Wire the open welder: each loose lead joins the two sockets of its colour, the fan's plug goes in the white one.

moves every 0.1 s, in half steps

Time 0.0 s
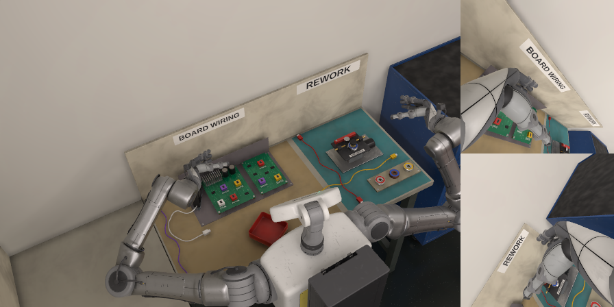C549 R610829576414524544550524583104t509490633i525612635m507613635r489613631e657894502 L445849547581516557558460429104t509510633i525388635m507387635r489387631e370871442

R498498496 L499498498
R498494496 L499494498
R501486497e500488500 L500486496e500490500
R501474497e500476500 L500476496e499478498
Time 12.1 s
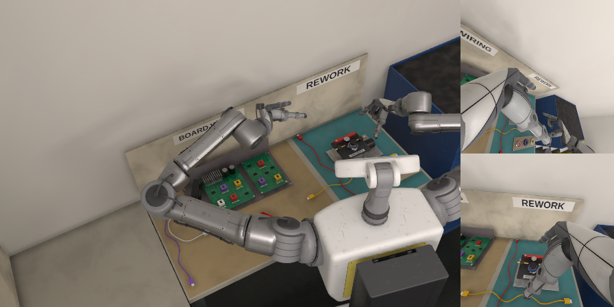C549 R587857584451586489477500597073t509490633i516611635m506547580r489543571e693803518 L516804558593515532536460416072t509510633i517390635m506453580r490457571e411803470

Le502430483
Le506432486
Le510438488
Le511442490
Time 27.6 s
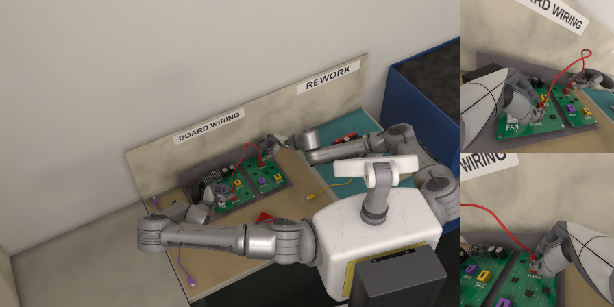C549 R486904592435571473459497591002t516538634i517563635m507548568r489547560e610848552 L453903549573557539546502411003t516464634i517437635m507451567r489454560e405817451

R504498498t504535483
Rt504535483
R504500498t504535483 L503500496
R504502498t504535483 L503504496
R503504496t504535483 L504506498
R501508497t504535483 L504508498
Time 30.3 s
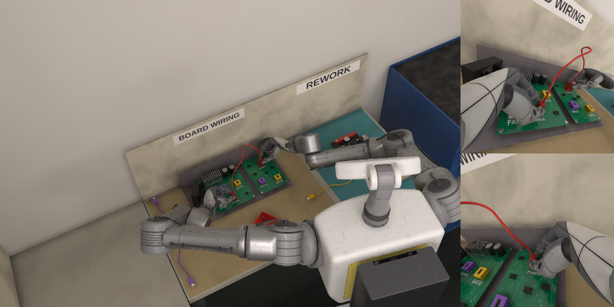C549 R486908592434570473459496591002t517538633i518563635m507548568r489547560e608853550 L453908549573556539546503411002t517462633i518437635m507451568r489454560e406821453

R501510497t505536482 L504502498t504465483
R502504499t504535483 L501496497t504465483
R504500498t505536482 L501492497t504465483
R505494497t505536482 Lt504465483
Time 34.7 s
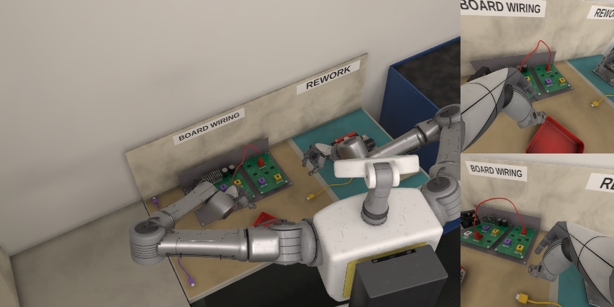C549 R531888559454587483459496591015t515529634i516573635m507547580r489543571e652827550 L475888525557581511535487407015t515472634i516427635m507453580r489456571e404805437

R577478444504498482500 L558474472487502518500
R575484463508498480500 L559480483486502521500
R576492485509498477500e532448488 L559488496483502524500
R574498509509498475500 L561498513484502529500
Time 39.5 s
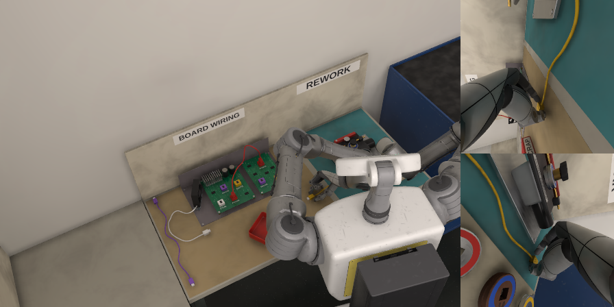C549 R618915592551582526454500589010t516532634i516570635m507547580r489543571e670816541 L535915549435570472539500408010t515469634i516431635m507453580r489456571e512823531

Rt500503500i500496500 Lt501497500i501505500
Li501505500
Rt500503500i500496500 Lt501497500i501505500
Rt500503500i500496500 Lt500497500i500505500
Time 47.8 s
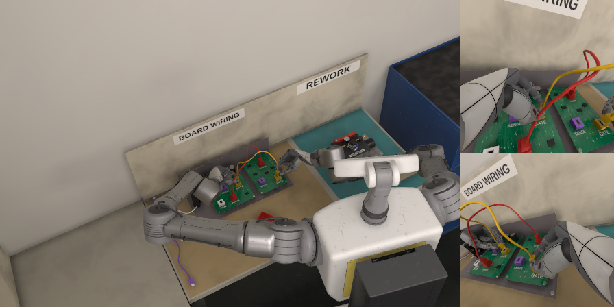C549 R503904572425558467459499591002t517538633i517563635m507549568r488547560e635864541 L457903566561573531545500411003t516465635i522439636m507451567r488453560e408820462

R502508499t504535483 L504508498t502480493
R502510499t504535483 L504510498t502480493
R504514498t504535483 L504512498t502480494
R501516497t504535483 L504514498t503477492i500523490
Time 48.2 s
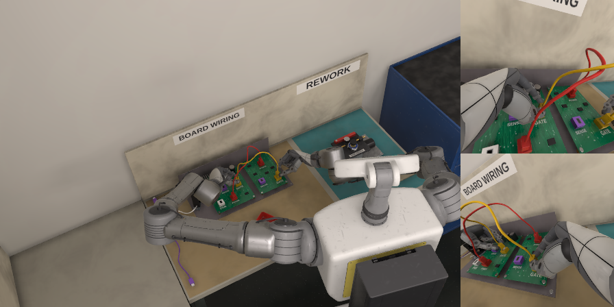C549 R503906572425557467459499591002t517538633i517563635m507549568r488547560e635866540 L457904566561573532545501411003t516465635i522439636m507451567r488453560e408822462

R499514498t504534483 L504514498t503473490i500527488
Rt504534483 Lt503469488i503531485
Rt504534483 Lt504466485i507534482
Rt504534484 Lt505462482i507538479
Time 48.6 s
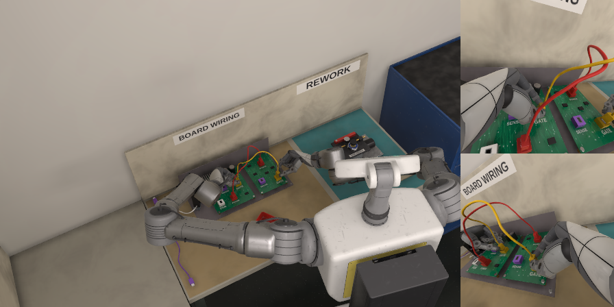C549 R503906572425557467459499591001t517539633i517564635m507549568r488547560e635866540 L457906566561573532545501411003t516465635i518439636m507451567r488453560e408823462

Rt504534484 Lt505460480i507540477
R499512498t504534483 L502506499t505460481i508540477
R498516496t504534483 L502510499t505460481
R498520496t504534483 L504514498t505460481
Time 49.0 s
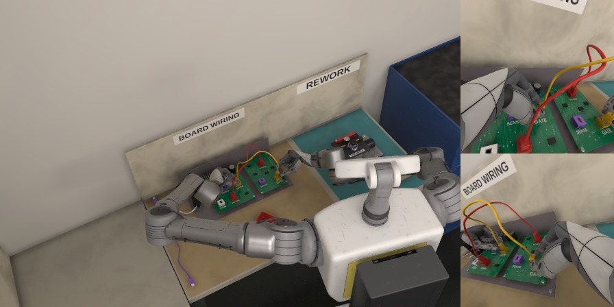C549 R503906572425557467459499591001t517539633i517564635m507549568r488547560e634866540 L457906566561572532545501411003t516464634i518439636m507451567r488453560e408823462

R496524497t504534484 L504520498t505460481
R496528497t504534484 L502522499t505460481
R494526497t504534484 L504524498t505460481
Rt504534484 L505524497t505460481
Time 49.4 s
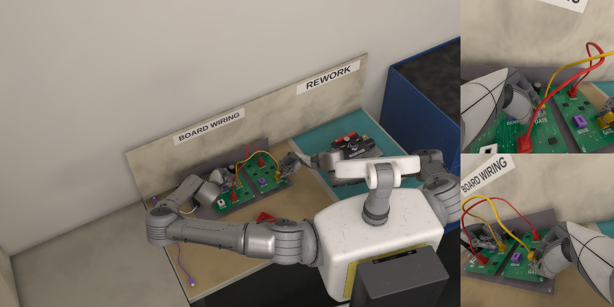C549 R503909572425557467459499591001t517539633i517564635m507549568r488547560e634868539 L457906566561572532546501411003t516464634i518439636m507451567r488453560e409824462

R495514496t504534484 Lt505460481
Rt504534484 Lt505460481
Rt504534484 Lt505460481
Rt504534484 Lt505460481
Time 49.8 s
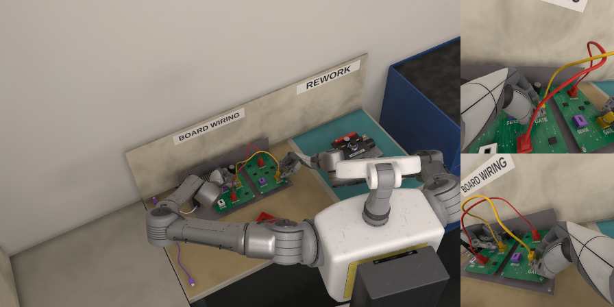C549 R503909572425557467459499591001t517539633i517564635m507549568r488547560e634868538 L457907566561572532546501411003t516464634i518439636m507451567r488453560e409824462

R496512497t504534484 L504518498t505460481
R498506496t504534484 L504514498t505460481
R499502498t504534484 L504508498t505460481
R501496497t504534483 L503502496t505460481
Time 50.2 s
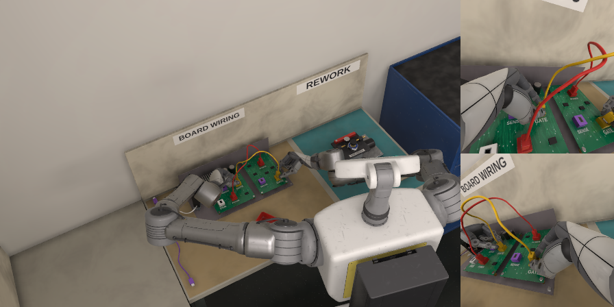C549 R503909572425557467459499591002t517538633i517563635m507549568r488547560e634868539 L457907566561572532545501411003t516464634i518439636m507451567r488453560e409824462

R501494497t504534483e499490507 L503498496t505460481
Rt504534483e499492507 L503494496t505460481
Rt504534483 L502490495t505460481
Rt504534483 Lt505462482i508539479
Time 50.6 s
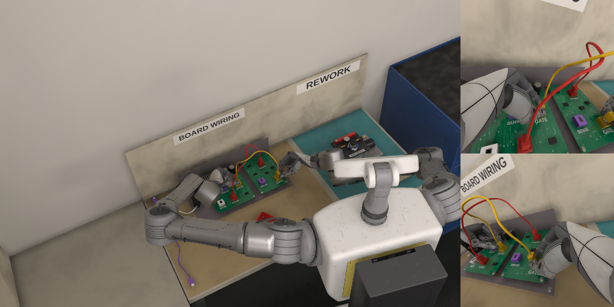C549 R503908572425558467459500591002t517538633i517563635m507549568r488547560e634867540 L457906566561573531545500411003t516464634i517439636m507451567r488453560e408823462

Rt504534483 L503492496t505462482i508540478
Rt504534483 Lt505460481i508541477
Rt504534483 Lt505460480i509541476
Rt504534483 Lt505460480
R504496498t504534483 Lt505461481
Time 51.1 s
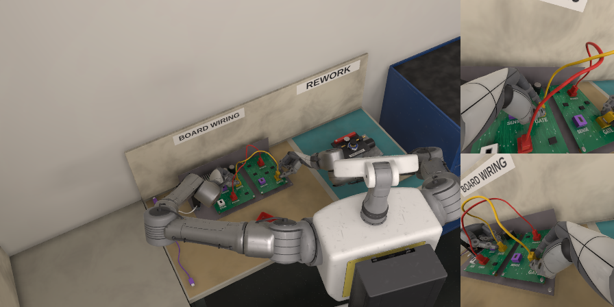C549 R503908572425558467459499591002t517538633i517563635m507549568r488547560e634867540 L457906566561573531545500411003t516464634i517438636m507451567r488453560e408823461

Rt504534483 Lt505460481
Rt504534483 Lt505460481
Rt504534483 Lt505460480
Rt504534483 Lt505460480
Rt504534483 Lt505461480
Rt504534483 L503496496t505461481
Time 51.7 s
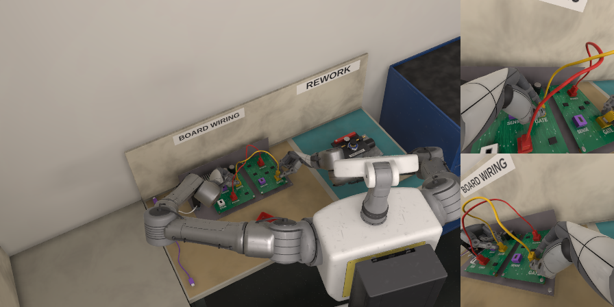C549 R503908572425557467459499591002t517538633i517564635m507549568r488547560e635866540 L457906566561573531545500411003t516464634i517438636m507451567r488453560e408823461

Rt504534483 L503502496t505461481
Rt504534483 L503504496t502477492i504525490
Rt504534483 L503504496t500498499i500502499
Rt504534483 Lt500501500i499499500
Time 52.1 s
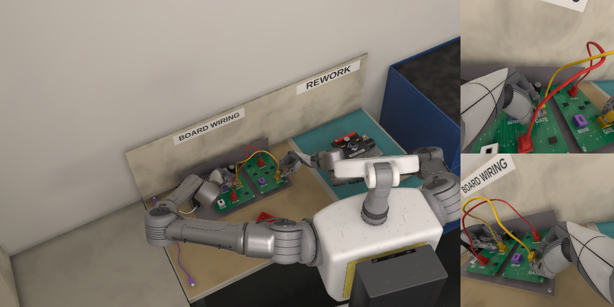C549 R503908572425557467459499591002t517538633i517564635m507549568r488547560e635866540 L457907566561573532545501411004t516464635i519438637m507451567r488453560e408824462

Rt504534483
Rt504534483 Lt500501500i499500500
Rt504534483
Rt504534483 Lt499504499i499497499
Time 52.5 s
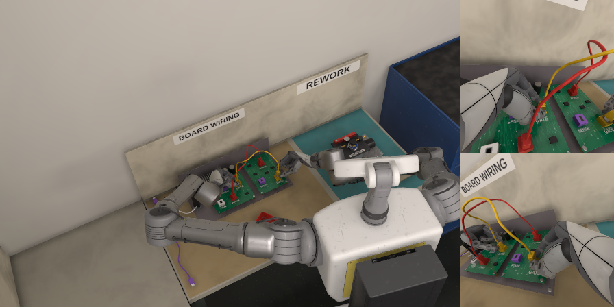C549 R503908572425557467459499591002t517538633i517564635m507549568r488547560e635866540 L457907566561573531545500411007t516466635i517435637m507451567r488453560e408824462

Rt504534483 Lt499506499i499492498m500501505r500502505
Rt504534483 Lt499507500i499488498m500502507r501503507
Rt504534483 Lt499503500i499493499m500503507r501503507
Rt504534483 Li500498500m499501506r500501506
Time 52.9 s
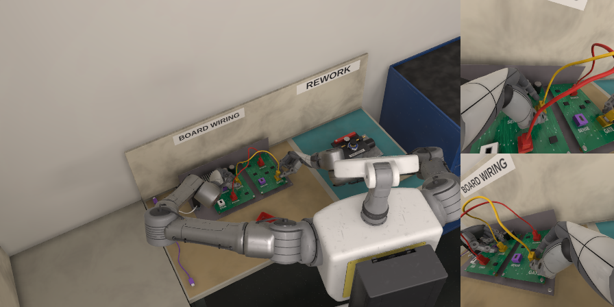C549 R503908572425557467459499591002t517538633i517564635m507549568r488547560e635866540 L457907566561573531545500411017t515472634i516425635m507454575r489456568e408824462

Rt504534483 Lt500499500m499500505
Rt504534483 Li500502500m499499504r500500503
Rt504534483 Li500502500
Rt504534483
Rt504534483 Lm500500501
Rt504534483
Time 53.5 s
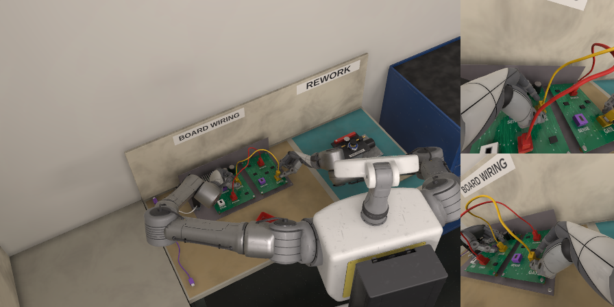C549 R503908572425557467459499591002t517538633i517564635m507549568r488547560e635866540 L457907566561573531545500411015t515472634i516427635m507453579r489456571e408824462

R501500497t504534483
R501504497t504534483
R499508498t504534483
R498510496t504534483
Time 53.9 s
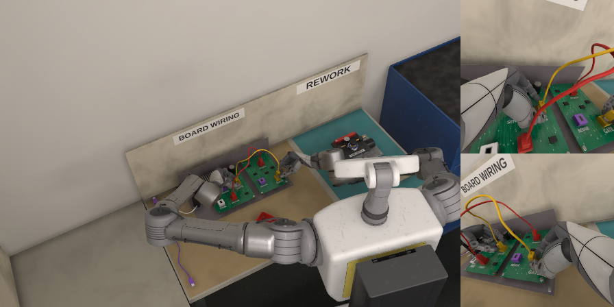C549 R503908572425557467459499591001t517538633i517564635m507549568r488547560e634867540 L457907566561573531545500411015t515472634i516427635m507454580r489456571e408824462

R498512496t504534484
R497516495t504534484
R495516496t504534484
Rt504534484
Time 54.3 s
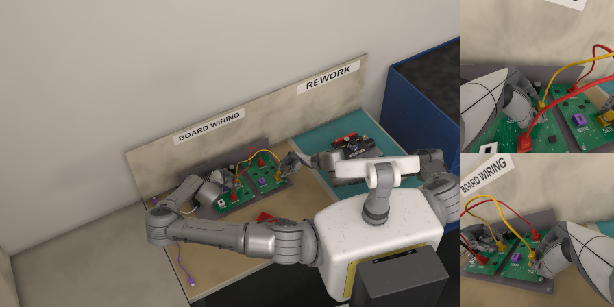C549 R503909572425557467459499591001t517538633i517563635m507549568r488547560e634868539 L458907566561573531545501411015t515472634i516427635m507454580r489456571e408824462

Rt504534484
Rt504534484
Rt504534484
Rt504534484
Rt504534484
R497508495t504534484
R497504495t504534484
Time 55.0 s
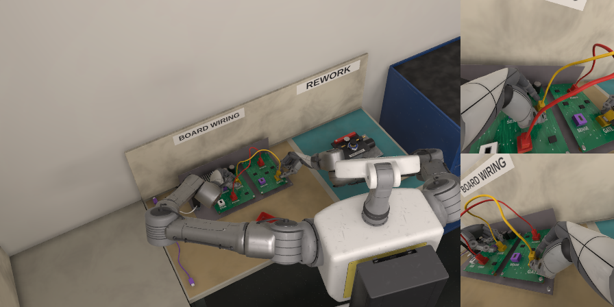C549 R503909572425557467459499591001t517538633i517564635m507549568r488547560e634867539 L457907566561573531545500411015t515472634i516427635m507454580r489456571e408824462

R497500495t504534484
R498500496t502520493i503480492
R498500496t500502499i500498499
Rt500500499i500501500
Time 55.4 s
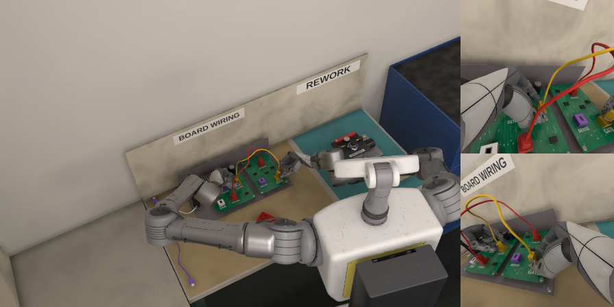C549 R503908572425557467459499591003t516537633i517564635m507549568r488547560e634867540 L457907566561573531545500411015t515472634i516427635m507454580r489456571e408824462

Rt500500499
Rt500499500i501500500
Ri500501500
Rt500497500i500503500
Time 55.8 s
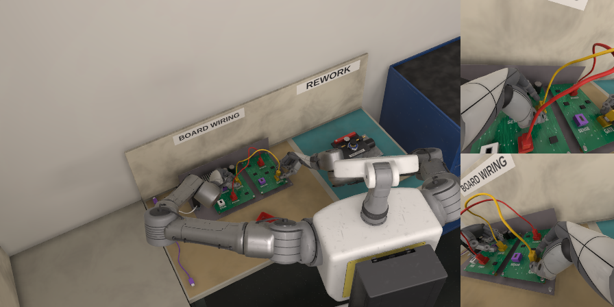C549 R503909572425558467459499591006t516535633i517566635m507549568r488547560e634867539 L457907566561573531545500411015t515472634i516427635m507454580r489456571e408824462

Rt499497500i499504500
Ri500502500m500500501r500499501
Rt500497501i500501500m500499505r500498505
R504496498r501497507
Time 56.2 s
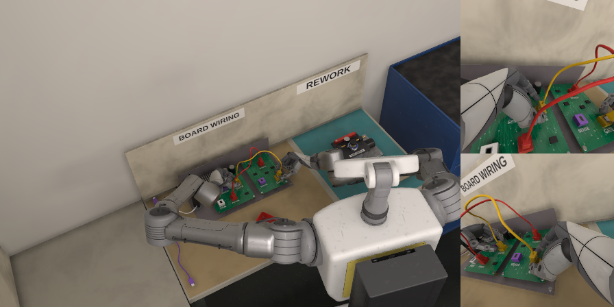C549 R503909572425558467459499591010t516532633i517569635m507548569r488546562e634867539 L457907566561573531545500411015t515472634i516427635m507454580r489456571e408824462

R502490499i499501500m500499508r501497507
R500484500500498500500m500500505r500499506
R500482500m499501504r500500504
R502480499500498500500m499500502
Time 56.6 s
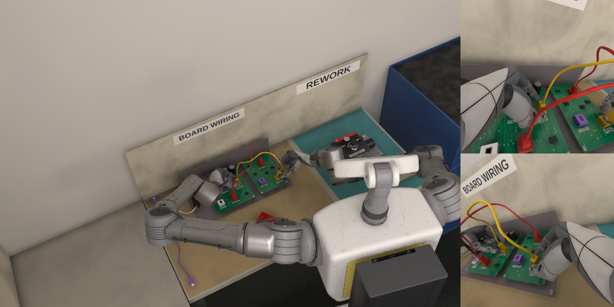C549 R502906572425558466459499591012t515531634i516571635m507547577r489543570e634865541 L457907566561573531545500411015t515472634i516427635m507454580r489456571e408824462

R502480499500498500500m500500502
R501480502500498500500m500500502
R500482500m500500502
R502486499500498500500m500500502
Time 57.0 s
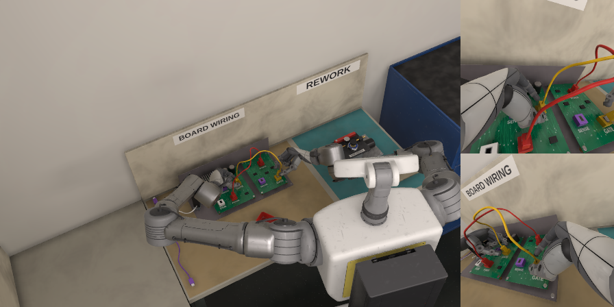C549 R502902572426558466458500591012t515531634i516571635m507547579r489544571e635861543 L457907566561573531545500411015t515472634i516427635m507454580r489456571e408824462

hold
hold
hold
Rt500502500i500498500
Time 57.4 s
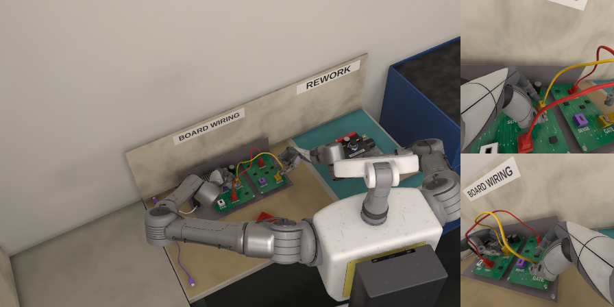C549 R502902572426558465457500590012t515531634i516571635m507547580r489544571e635860544 L457907566561573531545500411015t515472634i516427635m507454580r489456571e408824462

Rt500504500i500496500
hold
R501498497t500504500i500496500
Rt500503500i500496500
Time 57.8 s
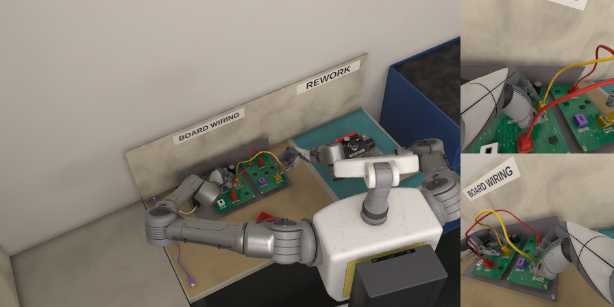C549 R502902572426558465457500590006t516535634i517567635m507547580r489544571e635860544 L457907566561573531545500411015t515472634i516427635m507454580r489456571e408824462

Rt500503500i500496500
Rt501503500i501496500
Rt501503500i501496500
Rt501503500i501496500
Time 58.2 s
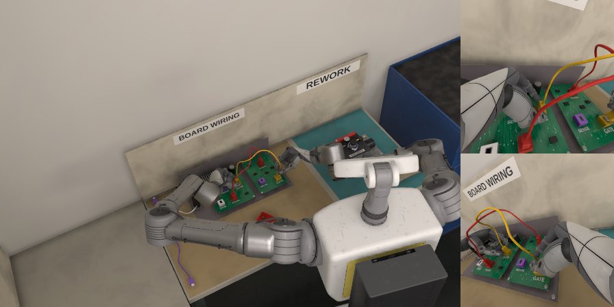C549 R502902572426558465457500590000t517538634i518562635m507547580r489544571e635860544 L457907566561573531545500411015t515472634i516427635m507454580r489456571e408824462

Rt500503500i500496500
Rt500503500i500496500
Rt500503500i500495500
Rt500503500
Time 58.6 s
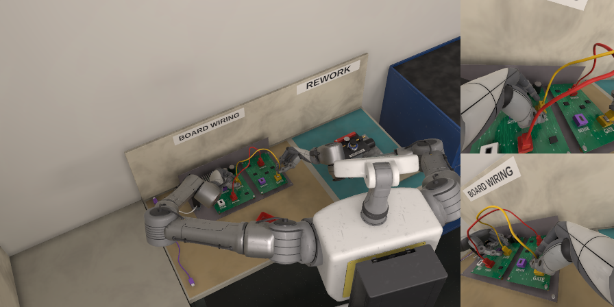C549 R502902572426558465457500590000t517541634i518557636m507547580r489544571e635860544 L457907566561573531545500411015t515472634i516427635m507454580r489456571e408824462

Rt501504500i501495499
Rt501505500i501495498
Rt501505500
Rt501506500
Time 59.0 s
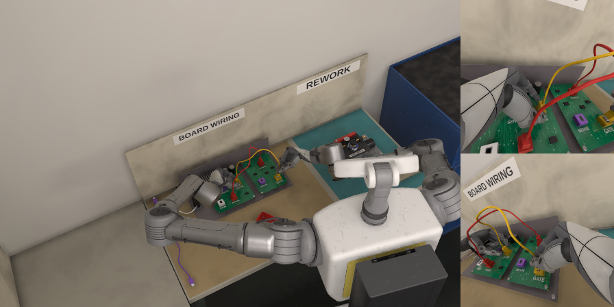C549 R502902572426558465457500590000t517543635i518556636m507547580r489544571e635860544 L457907566561573531545500411015t515472634i516427635m507454580r489456571e408824462

Rt501507499
hold
Rt501510497i501493498
Rt503524490i504478491m500500497r500500498
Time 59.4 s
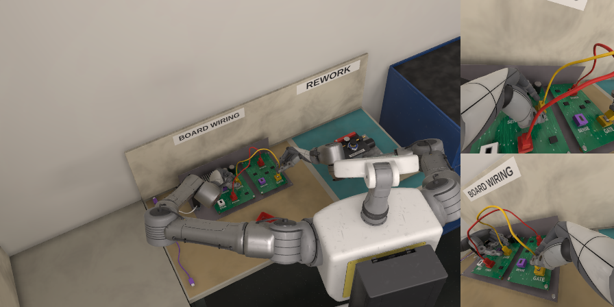C549 R502901572426558465457500590000t517545636i518557636m507547580r489544571e635860544 L457907566561573531545500411015t515472634i516427635m507454580r489456571e408824462

Rt505537481i507466481r500500497
Rt506542477i508462477m500500496r500500497
Rt506542477m500500497r500500497
Rt506541477m500500497r500500497
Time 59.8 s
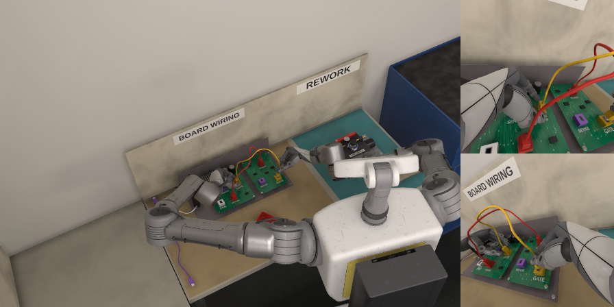C549 R502902572426558465457500590000t518545635i518556636m507547576r489544567e635860544 L457907566561573531545500411015t515472634i516427635m507454580r489456571e408824462

Rt506541477m500500497r500500497
Rt506541477m500500497r500501497
Rt506541477m500500497r500501497
R502500499t506541477m500500497r500501497
R502502499t506541477m500500497
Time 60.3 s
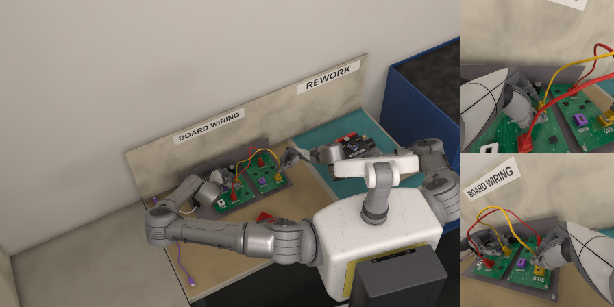C549 R502902572426558465457500590000t518545635i518556636m507547571r489545562e635860544 L457907566561573531545500411015t515472634i516427635m507454580r489456571e408824462

R502506499t506541477m500501497r500501498
R502510499t506541477
R503514501t506541477r500502499
R503518501t506541477
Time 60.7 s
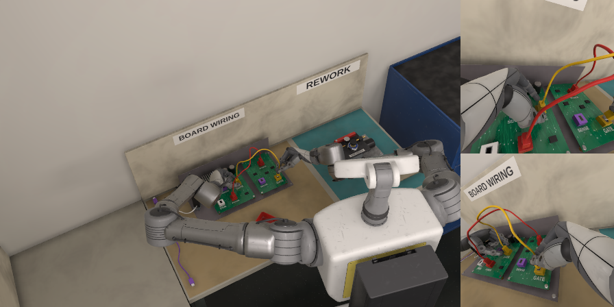C549 R502902572426557465457499590000t518545635i518556636m507548568r489546560e634861543 L457907566561573531545501411015t515472634i516427635m507454580r489456571e408824462

R503522501t506541477
R504524503t506541477
R504526503t506541477
Rt506541477
